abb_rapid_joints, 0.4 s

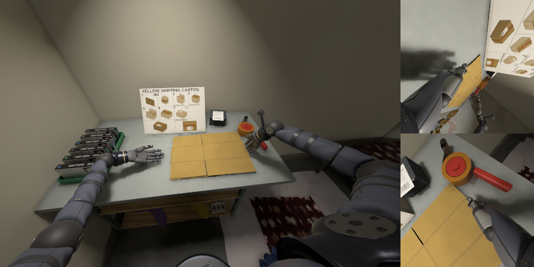R joints 31 71 -42 93 -103 55 -71, 557 -402 857, 38 72 -57, 23 -67 -70, 28, tips 56 104 75, 26 141 100, 5 153 102, -17 145 97, -40 120 88. L joints 46 13 -29 42 107 -70 69, 661 39 890, -1 -93 37, -30 36 88, 28, tips 55 -104 74, 26 -141 100, 4 -152 104, -17 -144 98, -39 -121 88. Torso joints 678. Base. Head -19 41. Camera 129 -27 1397, 71 -24 -66, -33 -95 0
T_ROB_R: MoveAbsJ [31.5,70.9,-41.6,92.5,-103.0,54.5,-70.6], vmax, fine, tool0;
T_ROB_R: g_MoveTo 28.3;
T_ROB_R: Set_thumb [55.5,103.7,74.8];
T_ROB_R: Set_index [26.1,140.7,100.5];
T_ROB_R: Set_middle [4.7,153.2,102.0];
T_ROB_R: Set_ring [-17.3,145.0,96.7];
T_ROB_R: Set_little [-39.7,120.5,88.3];
T_ROB_L: MoveAbsJ [46.1,12.9,-28.8,41.6,107.3,-70.3,69.4], vmax, fine, tool0;
T_ROB_L: g_MoveTo 27.7;
T_ROB_L: Set_thumb [55.4,-103.7,74.2];
T_ROB_L: Set_index [26.3,-140.9,100.3];
T_ROB_L: Set_middle [4.3,-151.9,104.1];
T_ROB_L: Set_ring [-17.5,-144.1,98.4];
T_ROB_L: Set_little [-39.3,-121.1,87.6];
Set_torso [677.7];
Set_base [0.0,0.0,0.0];
Set_head [-19.0,41.4];

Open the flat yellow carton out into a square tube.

T_ROB_R: MoveAbsJ [26.9,71.9,-37.5,89.2,-85.5,49.1,-81.0], vmax, fine, tool0;
T_ROB_R: g_MoveTo 28.8;
T_ROB_R: Set_thumb [55.6,104.1,75.1];
T_ROB_R: Set_index [26.8,142.7,97.8];
T_ROB_R: Set_middle [4.8,153.2,102.0];
T_ROB_R: Set_ring [-19.6,145.6,95.8];
T_ROB_R: Set_little [-39.6,122.3,85.5];
T_ROB_L: MoveAbsJ [45.9,13.0,-28.8,42.3,107.2,-70.1,69.9], vmax, fine, tool0;
T_ROB_L: g_MoveTo 28.4;
T_ROB_L: Set_thumb [55.3,-103.9,74.3];
T_ROB_L: Set_index [26.8,-142.7,97.8];
T_ROB_L: Set_middle [4.6,-153.4,101.6];
T_ROB_L: Set_ring [-17.9,-146.5,95.6];
T_ROB_L: Set_little [-39.7,-123.3,84.4];
Set_base [-0.1,0.0,0.0];
